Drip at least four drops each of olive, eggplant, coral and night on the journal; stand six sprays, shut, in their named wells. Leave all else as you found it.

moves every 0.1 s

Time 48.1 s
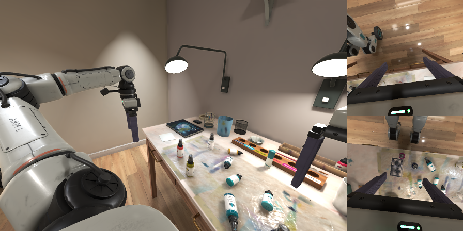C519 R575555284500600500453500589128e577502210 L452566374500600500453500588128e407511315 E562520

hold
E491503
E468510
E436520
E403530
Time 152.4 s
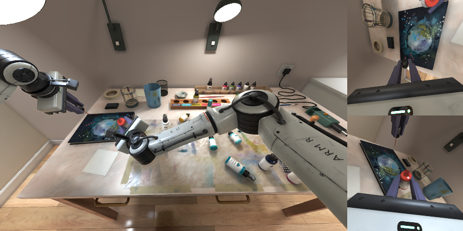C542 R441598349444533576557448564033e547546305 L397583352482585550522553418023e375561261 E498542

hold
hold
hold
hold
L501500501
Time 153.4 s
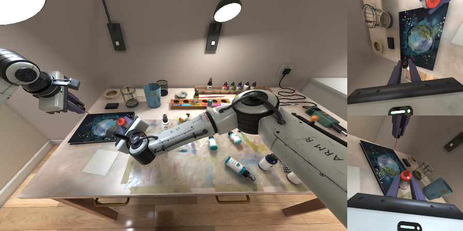C542 R441598349444533576557448564033e547546305 L397583353482585550522553418023e375561262 E498542

hold
L501499501
hold
hold
hold
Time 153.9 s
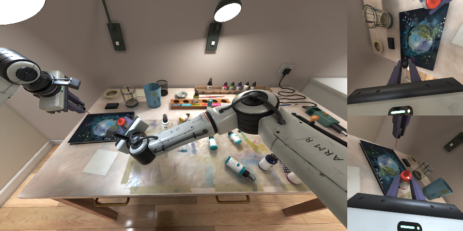C542 R441598349444533576557448564033e547546305 L398583353482585550522553418023e376561262 E498542

L501501500
hold
L501500501
Le500497501
hold
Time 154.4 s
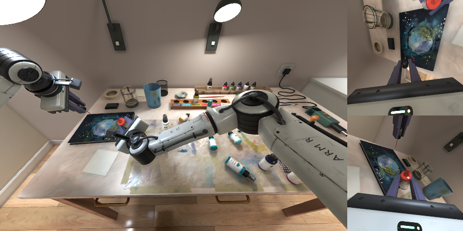C542 R441598349444533576557448564033e547546305 L398583353482585550522553418023e376561263 E498542

L500500500
L501500500
hold
L501500501
hold
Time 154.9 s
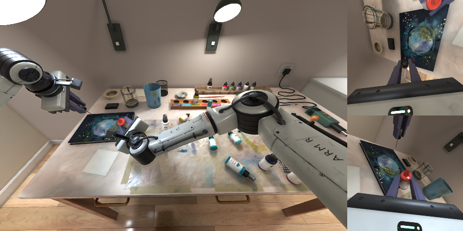C542 R441599349444533576557448564033e547546305 L398583354482585550522553418023e376561263 E498542

hold
hold
L501499500
hold
hold
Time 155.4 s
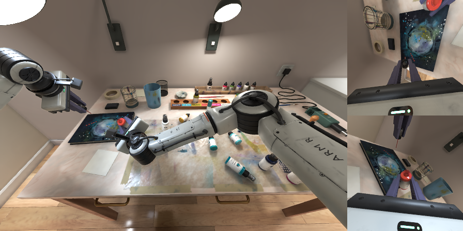C542 R441599349444533576557448564033e547546305 L399583354482585550522553418023e376561263 E498542

hold
L503500498500500499500
L509498495499501498500
L522492485499503494500
L535486476499506490500
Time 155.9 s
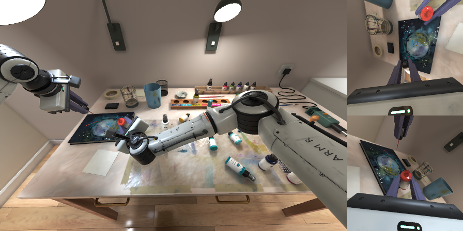C542 R441599348444533576557448564033e547546305 L406580349489586550523551417023e376561263 E498542

L542483470499507487500
L545483469499508486500e496499494
L547484469499508487500e498500497
L547486471499507487500e502501502
L540492479498506489500
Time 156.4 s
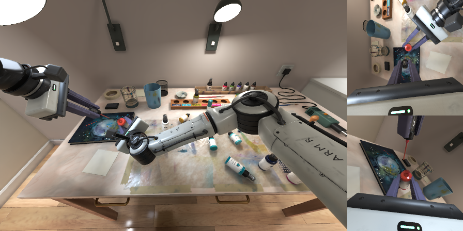C542 R441599349444533576557448564033e547546305 L430572333516586549523545414023e375561261 E498542

L530497488499505492500
L517500494
hold
L501500500
hold
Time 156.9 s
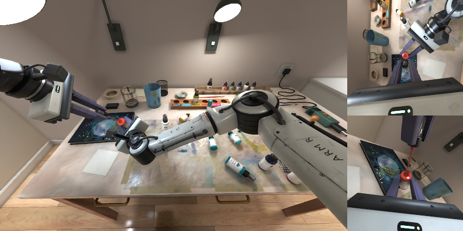C542 R441599349444533576557448564033e547546305 L437572331522585548522543413023e376562263 E498542

hold
hold
L501505503
L502512507
L505520511
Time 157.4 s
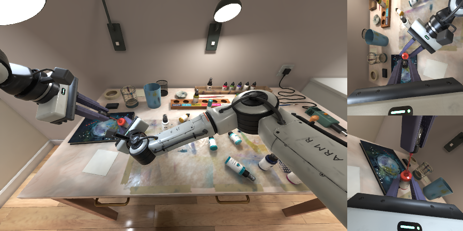C542 R441599349444533576557448564033e547546305 L437575333522585548522543413023e377563263 E498542

L507526515
L508527515500500499500
L506523513
L503514507
hold
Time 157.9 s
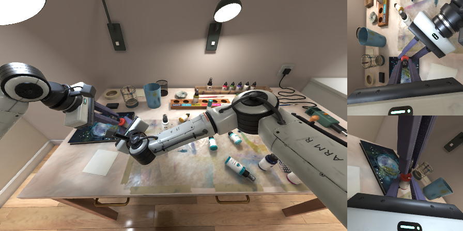C542 R441599349444533576557448564033e547546305 L440587339523585548522543412023e379569263 E498542

L500500500
hold
hold
L501502502
L503504504
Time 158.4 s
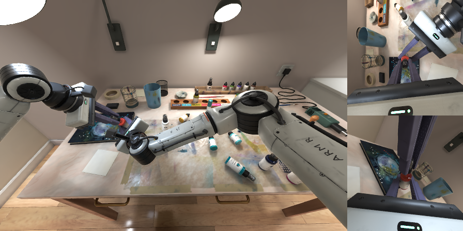C542 R441599349444533576557448564033e547546305 L441587340523585548522543412023e380570263 E498542

L503507505
L503508505501502502500
L501507503505518511500
L500506502509536520500
L499505501512545525500
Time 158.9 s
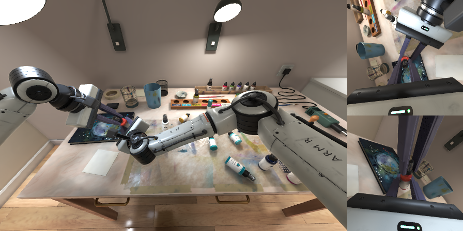C542 R441600350446534577557448564033e547547305 L441589341523585547482552416023e379569263 E498542

L499504501513547527500
L500504501513547527500
L500504502513546527500
L500504502513547527500
L500501501512547526500
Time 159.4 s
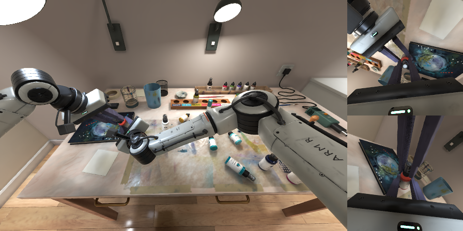C542 R441599349445534576557448564033e547546305 L441590341523585548408535482023e377564262 E498542

L500501501512547526500
L500501501513547527500
L500501501513547526500
L500501501513546526500e496490498
L500501501513546526500
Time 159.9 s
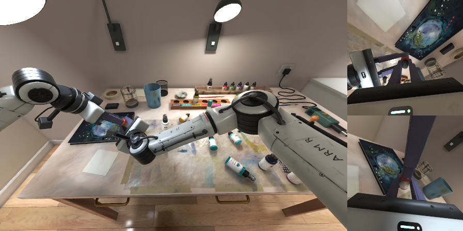C542 R441599349445534576557448564033e547546305 L441590341522585548432478571023e374559261 E498542

L500501500513547526500
L500501500513547526500
L500501501513547526500
L501501501513547526500
L501501501513547526500
